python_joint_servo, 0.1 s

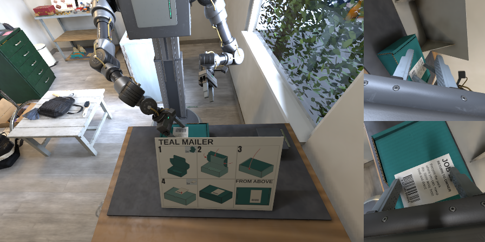R joints 62 -2 -74 47 -50 -6 -137, 617 111 100, 15 61 -78, 98 -20 3, 89. L joints 2 31 -44 133 53 -54 -123, 497 251 213, 92 -2 -38, 32 -52 79, 40. Torso joints 829. Base. Camera 1108 173 731, -67 -7 -74, -2 100 -7
right.servo_j([1.080, -0.030, -1.293, 0.828, -0.866, -0.105, -2.394])
right.gripper.move(0.089)
left.servo_j([0.034, 0.543, -0.768, 2.320, 0.917, -0.940, -2.147])
left.gripper.move(0.040)
torso.move(0.829)
base.move(0.000, 0.000, 0.000)

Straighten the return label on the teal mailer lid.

right.servo_j([1.081, -0.048, -1.301, 0.786, -0.865, -0.086, -2.406])
right.gripper.move(0.103)
left.servo_j([0.041, 0.543, -0.769, 2.312, 0.911, -0.944, -2.131])
